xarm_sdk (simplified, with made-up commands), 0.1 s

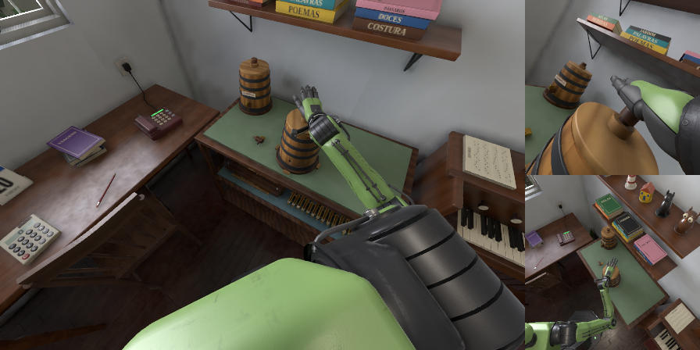R 577 -411 1013, 51 -21 -83, 76 -34 55, 30, tips 56 104 74, 27 143 97, 4 153 102, -18 145 97. Base. Camera 114 -29 1484, 50 -22 -84, -41 -91 0
arm.set_servo_cartesian([576.8, -410.9, 1012.8, 146.5, -0.9, 66.3])
arm.set_gripper_position(261)
arm.move_thumb(55.6, 103.8, 74.4)
arm.move_index(26.9, 143.4, 96.6)
arm.move_middle(4.1, 153.2, 101.9)
arm.move_ring(-17.8, 145.3, 97.3)
base.move(0.0, 0.0, 0.0)

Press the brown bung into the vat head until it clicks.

arm.set_servo_cartesian([576.1, -408.4, 1002.4, 146.6, -0.9, 67.5])
arm.set_gripper_position(262)
arm.move_thumb(55.9, 103.6, 73.8)
arm.move_index(26.9, 143.5, 96.4)
arm.move_middle(4.2, 153.3, 101.8)
arm.move_ring(-17.7, 145.2, 97.4)
base.move(-0.1, 0.0, 0.0)
